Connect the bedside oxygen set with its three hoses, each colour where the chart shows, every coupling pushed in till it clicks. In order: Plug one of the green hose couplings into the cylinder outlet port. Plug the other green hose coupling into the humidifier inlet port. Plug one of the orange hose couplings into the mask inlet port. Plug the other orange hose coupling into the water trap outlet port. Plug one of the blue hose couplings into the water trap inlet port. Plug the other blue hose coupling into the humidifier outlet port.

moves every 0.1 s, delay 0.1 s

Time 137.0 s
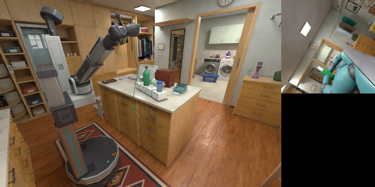C523 R493467489491475597600500509000t519537603i519560604m507533570r492529564l483531556e454498453

R499491537502496500500
R498490540502496501500i502488493
R497489544502495501500t501514492i503487492
R497489547502495500500t501517490i503485490
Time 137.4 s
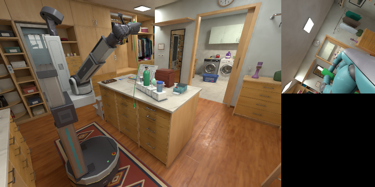C523 R492462505485472595599500516000t519537603i519560604m507533570r492529564l483531556e455495466

R497489549502495500500t501519487i504483488
R495490551501495501500t502522485i505481486
R494491551501495501500t503524482i505479483
R493492551501495500500t504526480i506477481
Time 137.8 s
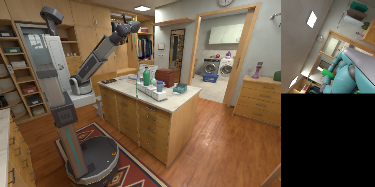C523 R490456527477470593597500524000t519537604i519560603m507533570r492529564l483531556e457492484

R493493551501494500500
R492495551501494501500t503526479
R491497551501494501500
R490498551501495500500
